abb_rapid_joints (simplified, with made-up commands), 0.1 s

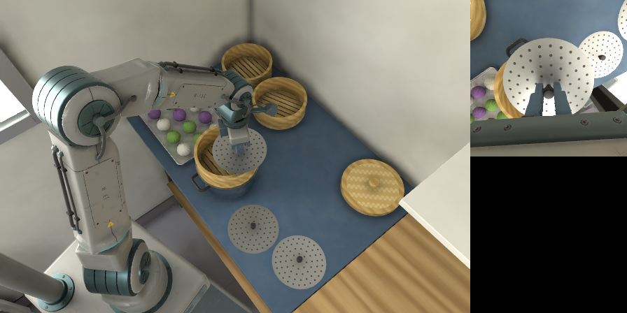R joints -31 17 -36 118 12 48 32, 477 -6 198, 1 -1 -100, -70 -72 1, 15. Torso joints 540. Camera 67 -350 1042, 38 34 -86, 59 -81 -5
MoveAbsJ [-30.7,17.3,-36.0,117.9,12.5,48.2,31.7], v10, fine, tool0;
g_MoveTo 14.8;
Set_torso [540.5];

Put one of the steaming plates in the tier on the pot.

MoveAbsJ [-34.5,17.0,-34.8,119.4,12.3,46.9,36.6], v300, fine, tool0;
g_MoveTo 0.0;
